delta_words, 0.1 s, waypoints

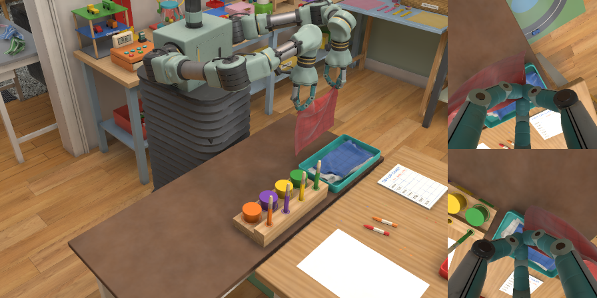R 256 767 1313, -6 99 -9, 71 11 69, 0, tips 0 -5 147, 8 3 147, -7 2 147. L 416 768 1469, 7 100 2, 71 -7 70, 0, tips 0 6 145, 6 -3 143, -9 -5 143. Base. Camera 1009, -1 59 81, 100 1 0

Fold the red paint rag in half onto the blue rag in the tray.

R right 22 up 20 near 27 tipaway 1 cw 2 tipleft 1 open 29t500522485i470485477m529485477 L right 23 up 20 near 26 tipaway 1 tipleft 1t500488493i484509489m515508491 B500500500
